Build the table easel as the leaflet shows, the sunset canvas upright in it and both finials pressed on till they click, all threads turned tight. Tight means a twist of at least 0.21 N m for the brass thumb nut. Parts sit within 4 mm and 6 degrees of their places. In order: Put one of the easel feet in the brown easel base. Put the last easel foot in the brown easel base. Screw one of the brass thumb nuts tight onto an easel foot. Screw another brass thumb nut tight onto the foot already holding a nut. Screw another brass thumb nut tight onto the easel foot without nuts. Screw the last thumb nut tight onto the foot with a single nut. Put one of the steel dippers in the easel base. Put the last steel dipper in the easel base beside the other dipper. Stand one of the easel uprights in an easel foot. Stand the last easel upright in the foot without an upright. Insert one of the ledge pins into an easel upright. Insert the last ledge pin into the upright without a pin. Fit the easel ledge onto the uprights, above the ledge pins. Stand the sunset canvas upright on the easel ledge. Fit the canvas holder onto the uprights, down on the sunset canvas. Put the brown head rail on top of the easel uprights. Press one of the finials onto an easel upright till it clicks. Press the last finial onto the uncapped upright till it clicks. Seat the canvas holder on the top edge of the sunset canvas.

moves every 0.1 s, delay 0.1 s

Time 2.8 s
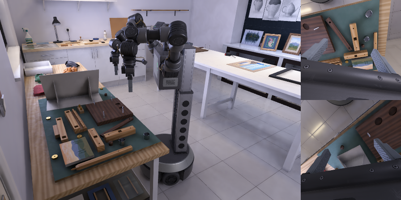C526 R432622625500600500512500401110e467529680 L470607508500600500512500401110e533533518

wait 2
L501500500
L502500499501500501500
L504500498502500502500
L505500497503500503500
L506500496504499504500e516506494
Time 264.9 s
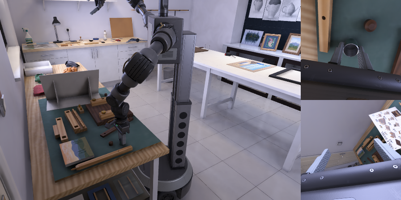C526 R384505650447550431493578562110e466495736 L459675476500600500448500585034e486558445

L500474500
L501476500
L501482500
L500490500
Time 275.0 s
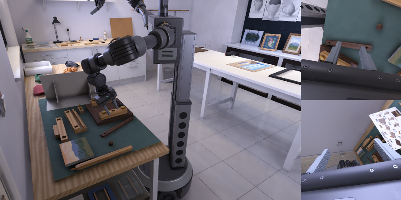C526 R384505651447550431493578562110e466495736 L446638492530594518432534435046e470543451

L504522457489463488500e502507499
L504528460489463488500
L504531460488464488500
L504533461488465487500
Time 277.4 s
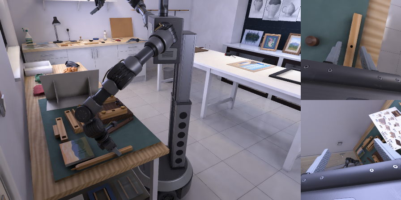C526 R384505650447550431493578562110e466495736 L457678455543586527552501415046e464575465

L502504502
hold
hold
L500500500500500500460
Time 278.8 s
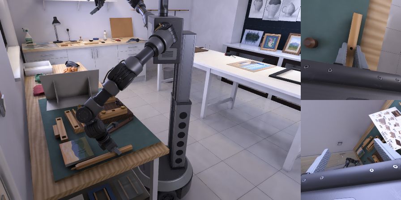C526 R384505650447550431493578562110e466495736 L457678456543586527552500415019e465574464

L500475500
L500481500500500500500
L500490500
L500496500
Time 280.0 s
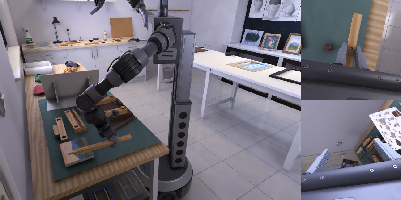C526 R384505650447550431493578562110e466495736 L454660465535589530546511412019e477558450

L485454551511509517500
L485452553511509517500e526477484
L484453553510509518500e521479488
L483456556509509519500
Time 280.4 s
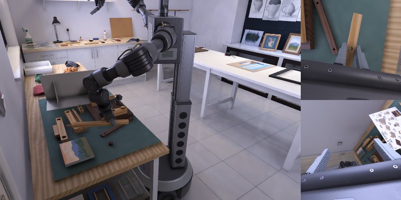C526 R384505651447550431493578562110e466495736 L449645482521591537533529410019e485551445

L483463558508510519500
L482473562508510519500
L481483566507510519500
L479491569507509520500e482509508
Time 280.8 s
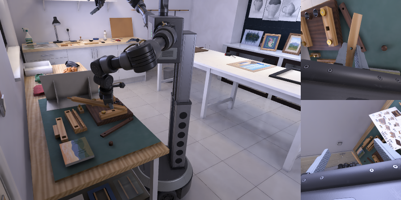C526 R384505651447550431493578562110e466495736 L442632507501590544509544411019e488548443

L479496570506509520500
L479498570505509521500
L480499571503509521500
L480499571503508522500
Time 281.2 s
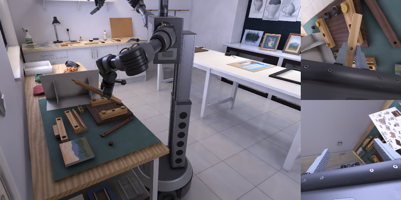C526 R384505651447550431493578562110e466495736 L434631530486586550489549413019e481552447

L480499571502508521500e461525529
L479499570501507521500e460527534
L479498570500507522500e460529541
L480499570499507522500e463533545
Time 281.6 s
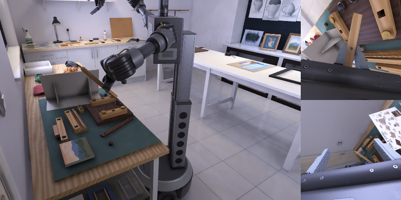C526 R384505650447550432493578562110e466495736 L427630556469579553468544416019e466561457

L480498570499507522500e467535549
L480498570498506522500e471538554
L480498570497506522500e477539556
L480499570496505522500e482540558
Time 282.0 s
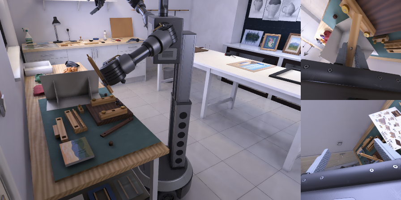C526 R384505651447550432493578562110e466495736 L419629582453569555450531419019e453573475

L481499570496505522500e488539560
L482499567496504521500e491535560
L483498561496503520500e491525558
L487498548496502516500
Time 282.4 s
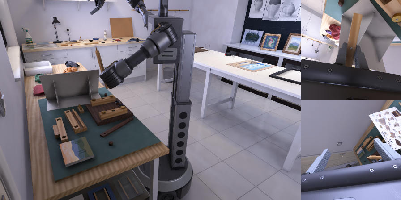C526 R384505651447550431493578562110e466495736 L410628610438556555438509422019e446589502

L491498534497501512500
L495499518
hold
L499500500500500501500
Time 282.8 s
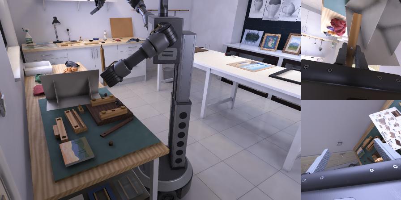C526 R384505651447550431493578562110e466495736 L408628619433550554437500422019e444591512

hold
hold
hold
hold
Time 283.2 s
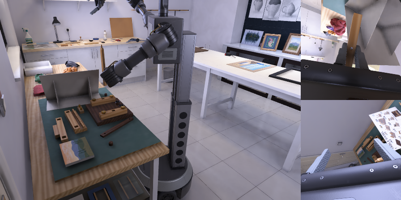C526 R384505651447550431493578562110e466495736 L408628619433550555437500422019e444591512

hold
L501500500
hold
hold
L500500501
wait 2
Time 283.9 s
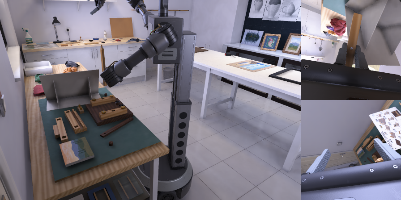C526 R384505651447550431493578562110e466495736 L408628619433550555437500422019e444591512

B500500501
B500500505
B500500511
B500500518
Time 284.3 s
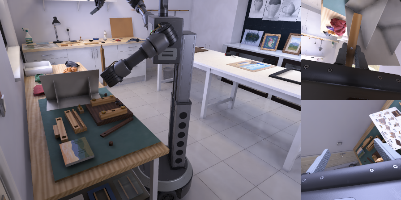C526 R384505650448550431493578562110e464495735 L408628618432550554438500422019e445591511

B500500523
R500500498 L500500498 B500500529
R500500498 B500500534
B500500540
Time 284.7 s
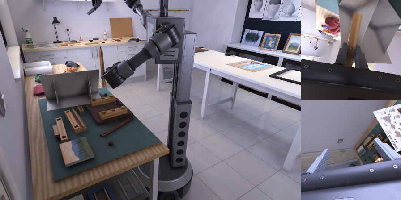C526 R380505639453550427488578561110e453495729 L407628609429550549443500418019e453591504

B500500545
B500500550
R500500498 B500500555
L500499499 B500500560
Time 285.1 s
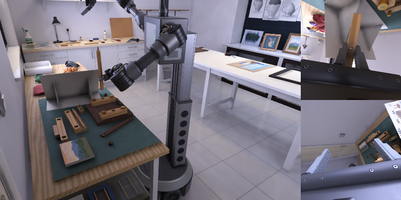C526 R377505621462550423482578560110e441495721 L406628595424550541453500412019e462591497

B500500565
B500500567
R501499499 L501500499 B500500572
B500500576
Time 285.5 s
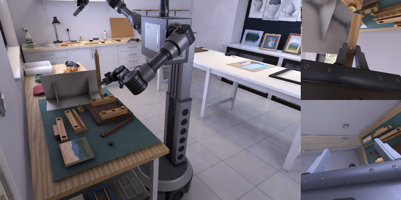C526 R375505593476550417471578555110e420495703 L409628573417550526470500405019e482591486

L501500499 B500500579
B500500581
B500500584
B500500587
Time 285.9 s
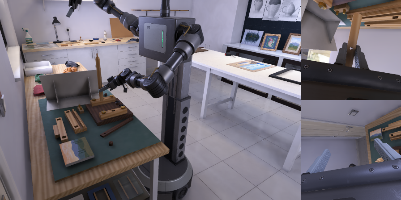C526 R381505554498550414458578546110e395495667 L419628543414550504495500400019e516591477

B500500588
B500500589
B500500590
B500500591
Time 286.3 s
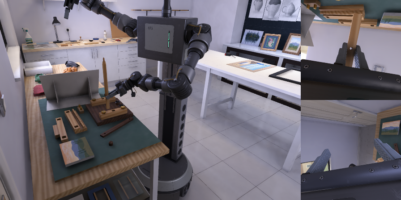C526 R395505522517550415449578536110e384495640 L434628519415550485517500401019e539591477

B500500591
L501499500 B500500590
B500500589
B500500588
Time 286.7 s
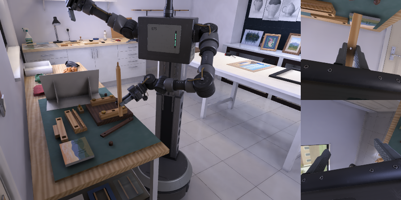C526 R423505486541550424441578520110e379495591 L461628495423550461545500411019e578591486

B500500588
B500500586
B500500583
B500500580
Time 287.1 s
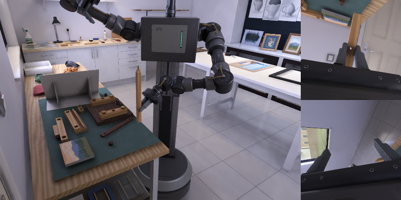C526 R450505465557550435438578506110e383495562 L486628482433550445563500423019e598591497

B500500577
B500500574
B500500570
B500500566
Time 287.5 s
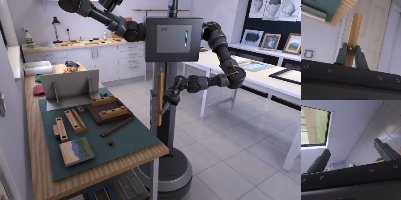C526 R486505449571550451438578490110e398495524 L516628475449550430581500441019e623591519

B500500562
L499500501 B500500558
B500500553
B500500548
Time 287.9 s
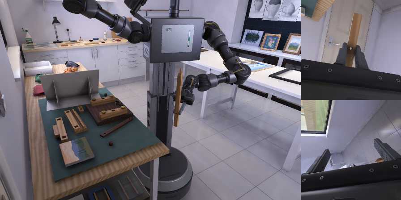C526 R513505444579550464441578480110e412495502 L538628474462550422590500456019e635591536

L499499500 B500500542
B500500537
R498500500 B500500532
B500500526
